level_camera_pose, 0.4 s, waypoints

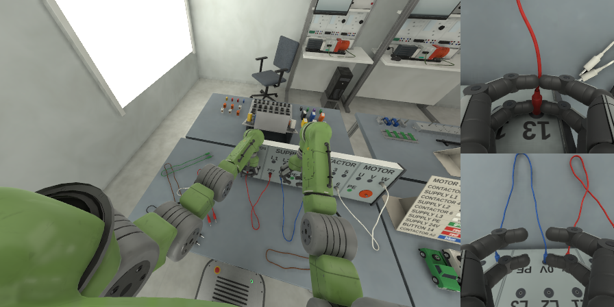R 276 604 340, -4 98 -17, -97 0 25, 19, tips 18 -18 131, 18 18 131, -18 18 130, -18 -17 131. L 96 740 469, -4 99 -13, -97 0 26, 0, tips 18 8 129, 18 -6 129, -18 -11 131, -18 11 131. Base. Head 14 50. Camera 1660, 0 77 64, 100 0 0
R569651335496598483403500525019t500500500i500500500m500500500r500500500 L524685367496599487403500526000t500500500i500500500m500500500r500500500 B500500500 E500500

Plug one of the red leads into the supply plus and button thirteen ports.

Rm500501500 L524683367496599487403500526021t500511502i500487502m500492500r500507500
